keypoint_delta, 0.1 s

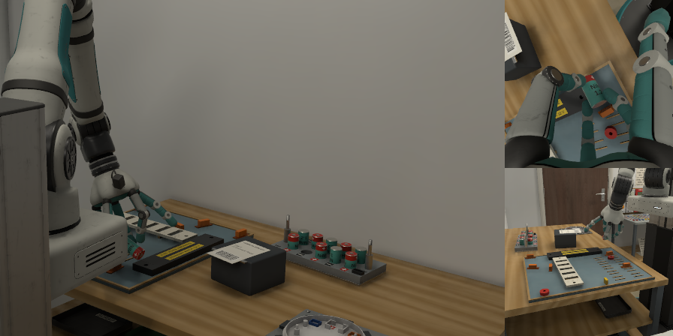R -226 545 1450, 40 88 -26, -75 47 47, 36, tips 0 -20 144, 99 -32 140, 19 21 146, -19 22 146, -97 -32 141. Base. Camera 644, 1 26 97, 100 -4 0

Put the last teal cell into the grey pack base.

R493501503500498503524488487t500500500i504499497m495499499r504499499l500500500 B500500500
